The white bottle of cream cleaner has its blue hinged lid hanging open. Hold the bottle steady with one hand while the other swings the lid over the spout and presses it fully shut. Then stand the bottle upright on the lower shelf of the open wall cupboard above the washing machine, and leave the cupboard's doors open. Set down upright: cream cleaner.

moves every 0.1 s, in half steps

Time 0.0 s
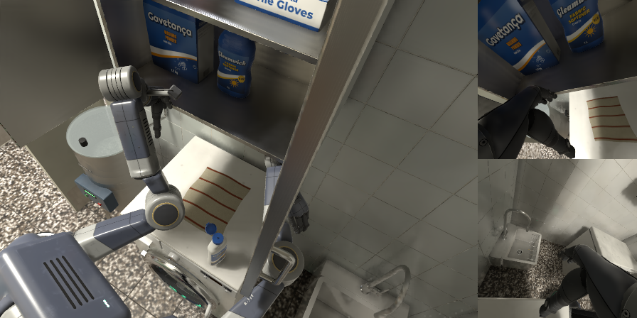C553 R561724366501600508561506421096t515488623i521606624m504606625r487607622l472604602e537677306 L455653401509600498490499401096t515512623i521394624m504394625r487393622l472396602e464664336

R498498496 L498500498
Lt507496501i500497499m500499500
Lt537474501i501491496m500491499r500496499
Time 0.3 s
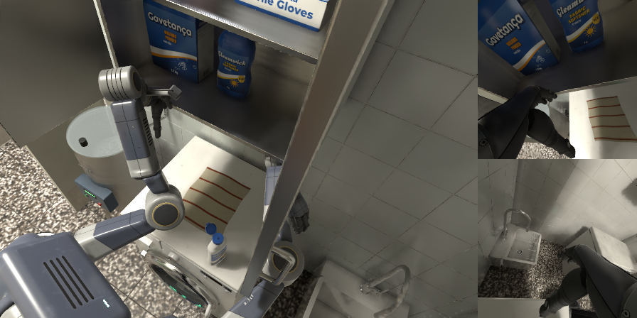C553 R562724366501600508561506421096t515488623i521606624m504606625r487607622l472604602e537677306 L455653401509600498490499401096t517511623i521394624m504394625r487393622l472396602e464664336

Lt558443487i503475486m500478495r499487495l497496497
Lt549419467i505470479m500461483r497472485l494491493
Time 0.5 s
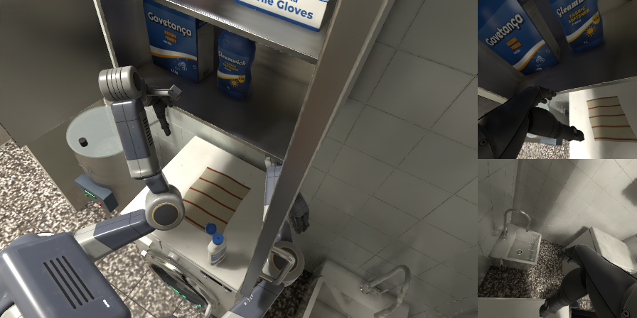C553 R562724366501600508561506421096t515488623i521606624m504606625r487607622l472604602e537677306 L455653401509600498490499401089t553488623i522385620m504383624r487388620l471395602e464664336

Lt509413453i504473478m500465479r496470480l490484486
Lt486439464i503484485m501471480r496479484l491484485
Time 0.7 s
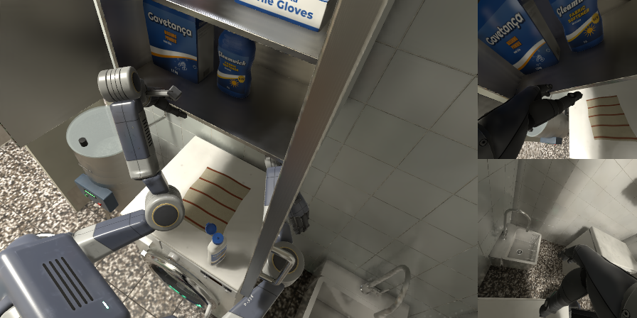C553 R561724365501600508561506421096t515488623i521606624m504606625r487607622l472604602e537677306 L455653399509600498490498400046t578429595i525365607m502372622r485366608l467389597e464664336

R498502502 Lt480469481i501495495m502484489l494492492
Li499501501m501499499r499498498
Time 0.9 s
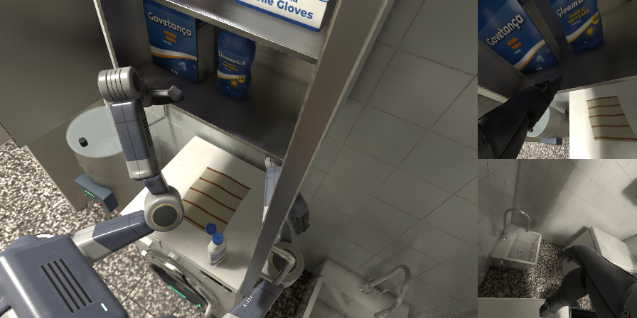C553 R561724365501600508561506421096t515488623i521606624m504606625r487607622l472604602e537677306 L455653400509600498490499400033t566403578i526360601m504352607r483358601l462381590e464664336

Lt495506506i493526520m500525516r500511509l499501501
Lt493521512i491558527m500574511r503551521l502524513
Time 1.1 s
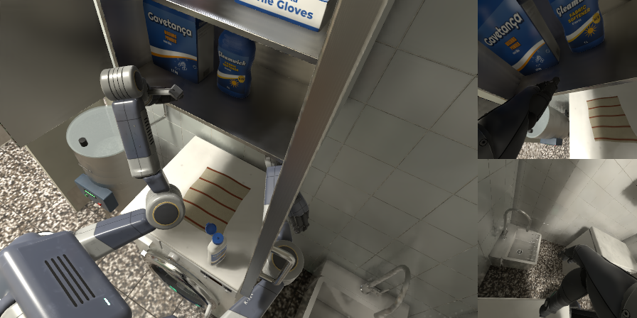C553 R562725366501600508561506421096t515488623i521606624m504606625r487607622l472604602e537677306 L456654402509600498490499401022t558399578i524366607m504359613r483360603l461382591e464664336

Lt484536511i493579519m501593480r506590498l511563507
Lt472544500i497561506m502579455r507584459l515575477
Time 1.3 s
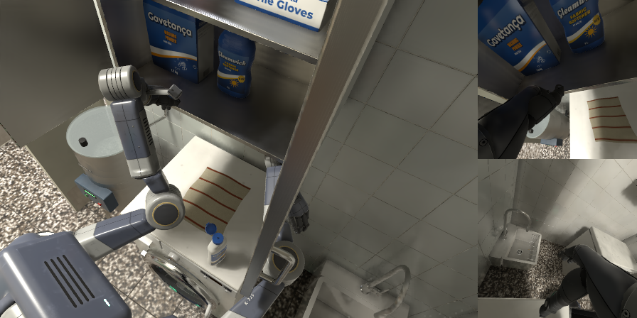C553 R561725366501600508561506421096t515488623i521606624m504606625r487607622l472604602e537677306 L455653401509600499490500400000t553412587i518400626m504402625r484392619l463397601e464664336

Lt472537493i500533497m502531459r504547450l511550456
R498500500 Lt482522494r502512469l507516466
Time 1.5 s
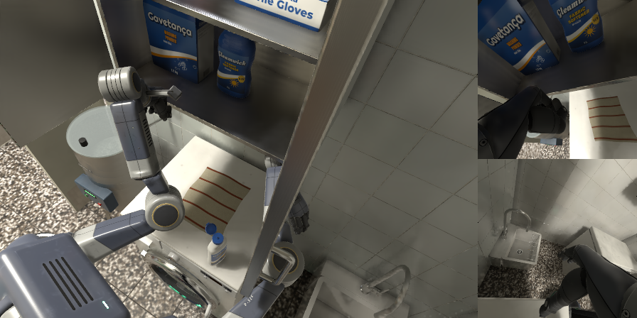C553 R561724366501600508561506421096t515488623i521606624m504606625r487607622l472604602e537677306 L455653400509600498490499401000t536439586i516441627m505454587r489456587l472456586e464664336

Li500504499m500502493l503501487
L496498498t495502497i500503499m500500495r500500495l501500495
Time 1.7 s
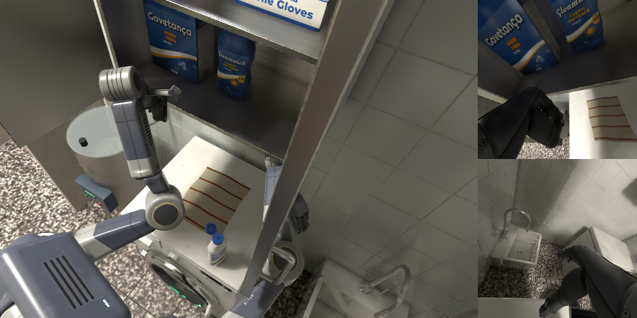C553 R562725366501600508561506421096t515488623i521606624m504606625r487607622l472604602e537677306 L456654401509600498490499401000t525454583i517449625m506456578r490460570l477461564e464664336

R496500496502498500500 L496500496500502498500m500500497
R495502492504496498500 L494504496502504498500t498501498i500502499
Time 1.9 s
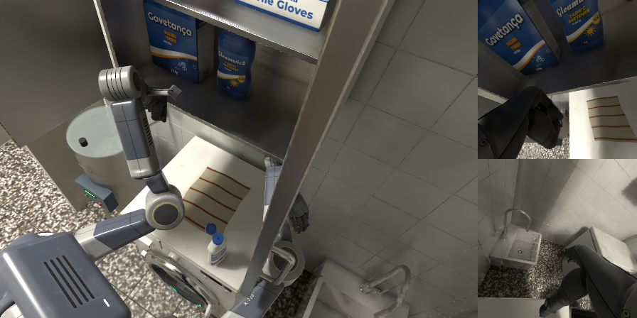C553 R561725366501600508561506421096t515488623i521606624m504606625r487607622l472604602e537677306 L455653401509600498490499401000t522455582i517451625m506456575r490460568l477462561e464664336

R489508487508492499500 L492514498504510498500i500501500e506508492
R485514485512486499500 L490526497504518496500i500501500e509510489
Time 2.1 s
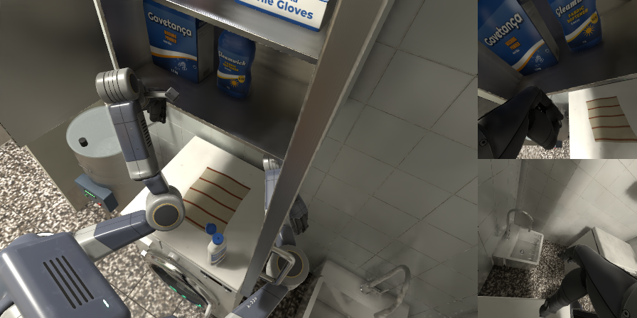C553 R560726365501599511564508424096t515488623i521606624m504606625r487607622l472604602e541677303 L455655401510600499486500401000t521456580i517452624m506456574r490460566l478461560e465665335

R481518481516482497500 L490536497506524492500e509510487
R475522476520478495500e550502443 L488546499509530491500e511508479
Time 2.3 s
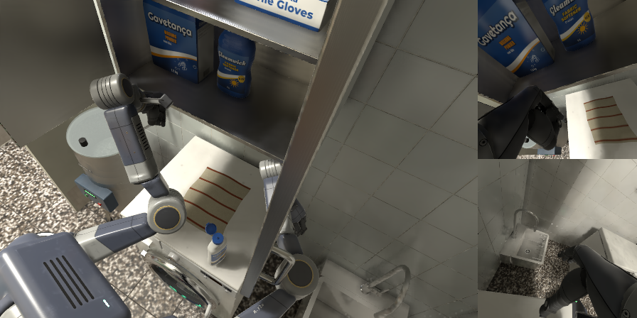C553 R559728364502598517569511429096t515488623i521606624m504606625r487607622l472604602e546679297 L454659401513599500477503403000t521456580i517452625m506456574r490460566l478461560e466666333

R470526472524474496500e548498437 L488556501509532491500e509506483
R468526470524472498500e544508435 L492562503509534491500e507506488
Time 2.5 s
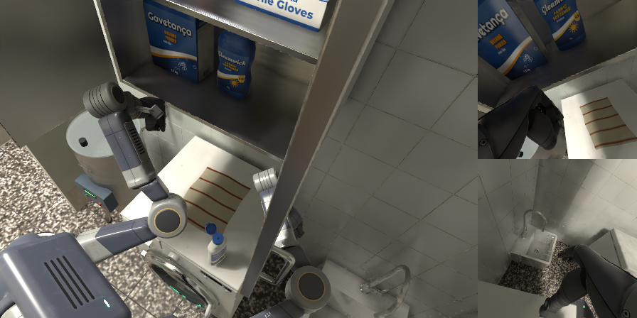C553 R556730361502596526576516437096t515488623i521606624m504606625r487607622l472604602e552678290 L453665401516599502465507406000t521456580i517452624m506456574r490460566l478461560e467666331

R468526470524472498500e538518436 L498566508509534491500e505498488
R468526472524472496500 L503570512509534491500e503494490
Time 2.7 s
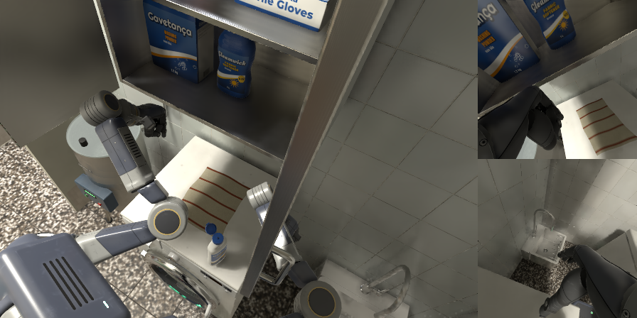C553 R552733358499593536582521447096t515488623i521606624m504606625r487607622l472604602e556680283 L453673402520598502454512412000t521456580i517452624m506456574r490460566l478461560e467666329

R468528472524472496500e528536440 L513574515511534491500e502508500
R468526472524472498500e524542437 L521580515511534491500e501526512
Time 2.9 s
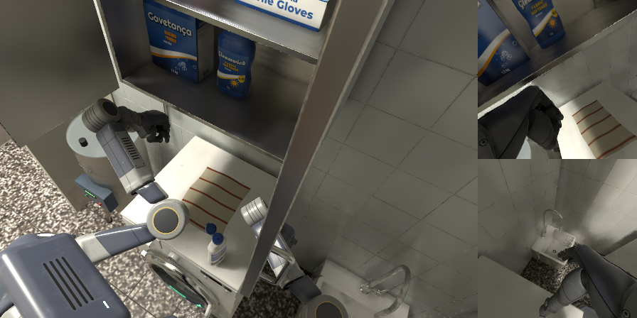C553 R549736356497590544588523458096t515488623i521606624m504606625r487607622l472604602e559684276 L455681404524597503443517420000t521456580i517452624m506456574r490460566l478461560e468666329

R468524472524474498500e520536435 L531584514509534491500e501534514
R468524472524474496500e516530435 L539584510509534491500e501536512
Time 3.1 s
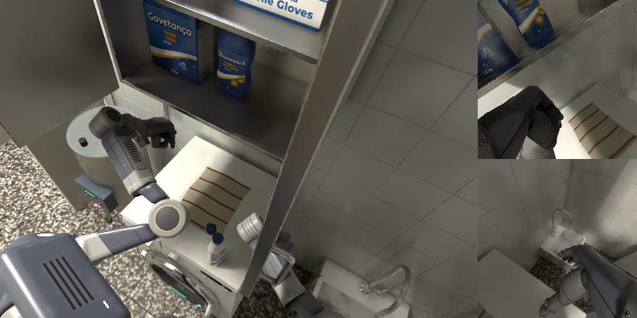C553 R546738354494586550591525467096t515488623i521606624m504606625r487607622l472604602e562688268 L457688405527596503436520426000t521456580i517452624m506456574r490460566l478461560e468670331

R466524472526472496500e512530435 L544582505509534491500e501536512
R466524472526474496500e508530432 L542578497509534491500e499540510
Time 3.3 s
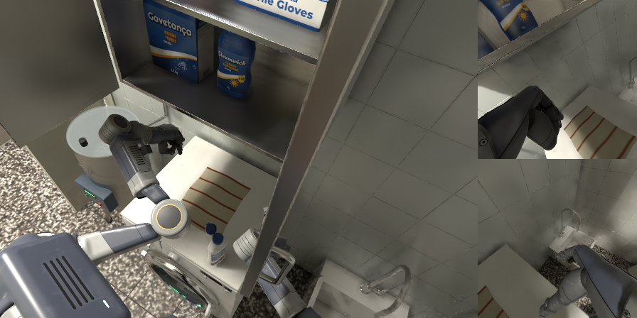C553 R543741351490581557594526479096t515488623i521606624m504606625r487607622l472604602e563691261 L463697406531595502427525436000t521456580i517452624m506456574r490460566l478461560e468674332

R464526472526474496500e504536432 L539572486509534491500e501536508
R464526472526474498500e495560422 L535566478509536491500e501532508
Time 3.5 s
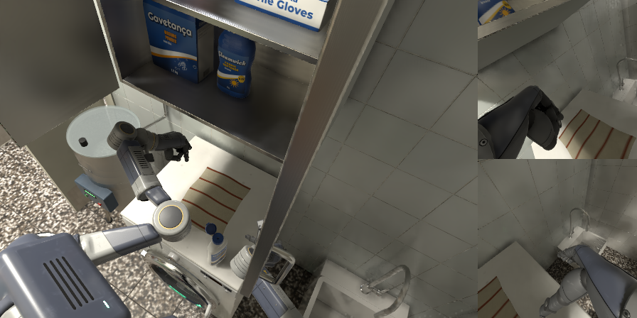C553 R538744348484574566597526495096t515488623i521606624m504606625r487607622l472604602e563695253 L469708405535594500419530450000t521456580i517452624m506456574r490460566l478461560e468678332

R462524474524474498500e483582415 L530558472509536491500e498532508
R462524474526474496500e471580412 L522552467509534491500e498532508
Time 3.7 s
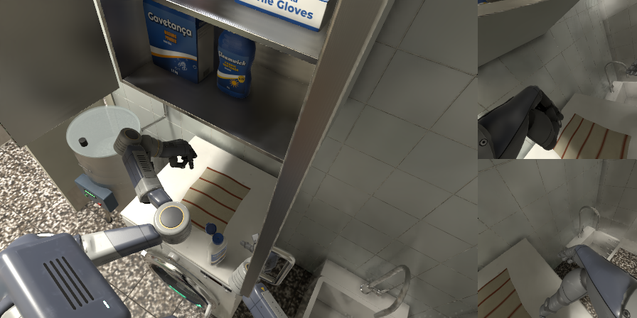C553 R535746346479569569597525504096t515488623i521606624m504606625r487607622l472604602e561704244 L472713403537593498415534459000t521456580i517452624m506456574r490460566l478461560e468682333

R461524476526474494500e460576407 L516548465507534490500e498530508
R459524477526474494500e454564411 L512546463507534490500e496530508
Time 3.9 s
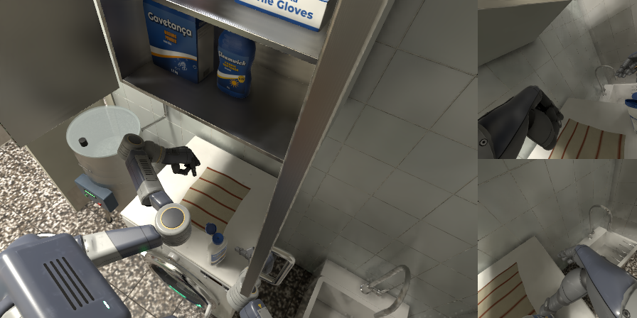C553 R529749343472561575596521519096t515488623i521606624m504606625r487607622l472604602e557712233 L475720398541591495411539475000t521456580i517452624m506456574r490460566l478461560e468685333

R455526477526474496500e445556412 L509542460507534488500e496528508
R453528477526474496500e433558414 L505540458507536490500e495504510
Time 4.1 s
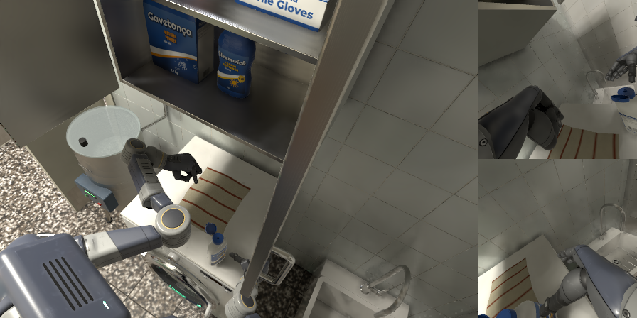C553 R524752341466553577594517530096t515488623i521606624m504606625r487607622l472604602e551718224 L477725394544589492411543488000t521456580i517452624m506456574r490460566l478461560e468688334

R453526479528474496500 L503538456507536490500e495460516
R453526481526476494500 L501534454507536490500e491434519
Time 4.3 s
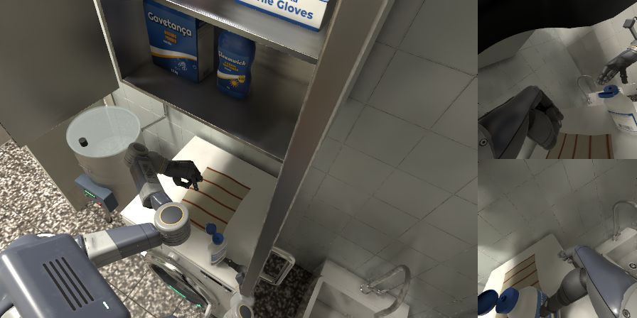C553 R519755339459546579591512541096t515488623i521606624m504606625r487607622l472604602e542724215 L477729389546588488411546501000t521456580i517452624m506456574r490460566l478461560e467684335

R455524483522478495500 L499532456509534491500e484440525
R461520488520480497500 L497532456509534491500e480454529
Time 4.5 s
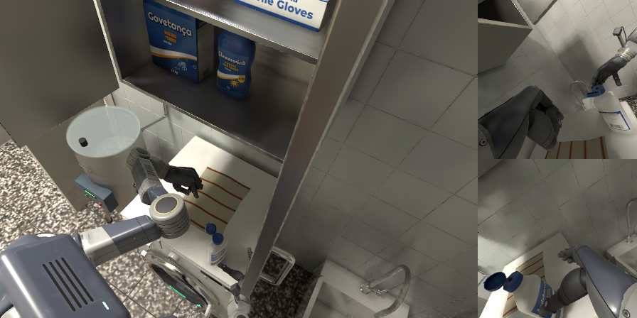C553 R514757337453540579587506549096t515488623i521606624m504606625r487607622l472604602e534729209 L478733384547587485414549514000t521456580i517452624m506456574r490460566l478461560e465678338

R470516492514486497500e440530474 L495528460506532492500e483464523
R480510495508492497500e469516490 L496520466506526494500e485476519
